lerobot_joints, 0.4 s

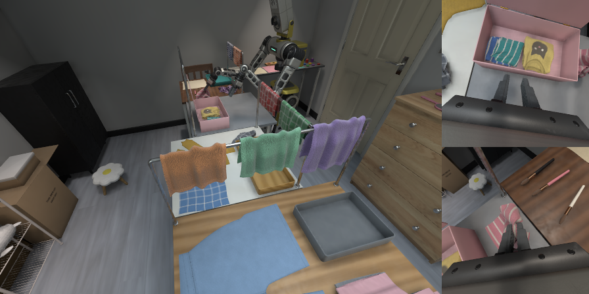R joints 35 -1 -2 70 -16 -70 28, 643 -254 907, 59 -24 -77, -42 -91 -3, 9. L joints 26 8 -23 114 5 -106 25, 495 135 990, 53 -1 -85, -1 -100 0, 26. Torso joints 486. Base. Camera 812 1452 1583, -12 -76 -64, -98 21 -6
{"right_j1.pos": 35.5, "right_j2.pos": -1.2, "right_j3.pos": -2.0, "right_j4.pos": 70.4, "right_j5.pos": -16.3, "right_j6.pos": -70.1, "right_j7.pos": 28.4, "right_grip.pos": 8, "left_j1.pos": 26.4, "left_j2.pos": 7.6, "left_j3.pos": -23.0, "left_j4.pos": 113.7, "left_j5.pos": 5.4, "left_j6.pos": -105.6, "left_j7.pos": 24.7, "left_grip.pos": 23, "t1.pos": 485.8, "forward.pos": 0.0, "left.pos": 0.0, "turn_left.pos": 0.0}

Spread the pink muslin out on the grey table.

{"right_j1.pos": 34.9, "right_j2.pos": -1.1, "right_j3.pos": -3.2, "right_j4.pos": 79.6, "right_j5.pos": -13.4, "right_j6.pos": -77.1, "right_j7.pos": 22.1, "right_grip.pos": 6, "left_j1.pos": 26.4, "left_j2.pos": 7.6, "left_j3.pos": -23.0, "left_j4.pos": 113.7, "left_j5.pos": 5.4, "left_j6.pos": -105.6, "left_j7.pos": 24.7, "left_grip.pos": 23, "t1.pos": 485.8, "forward.pos": -0.2, "left.pos": 0.0, "turn_left.pos": 0.0}
